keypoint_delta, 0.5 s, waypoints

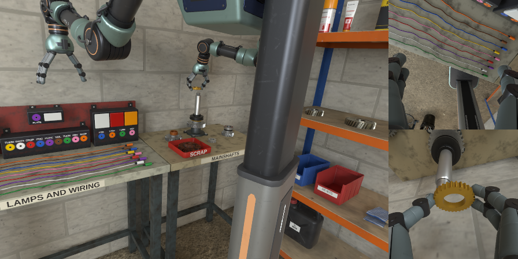R 24 170 1339, -14 92 36, -93 0 -37, 49, tips 0 -33 145, 12 33 146, -12 34 146. L -463 109 865, 0 100 0, 60 0 80, 126, tips 0 75 145, 12 -74 147, -12 -74 147. Base. Camera 449, 2 30 95, 100 -6 0

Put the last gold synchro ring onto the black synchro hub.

R514503514486499495513499506t500526491i500479495m500477494 L500500500 B500500500
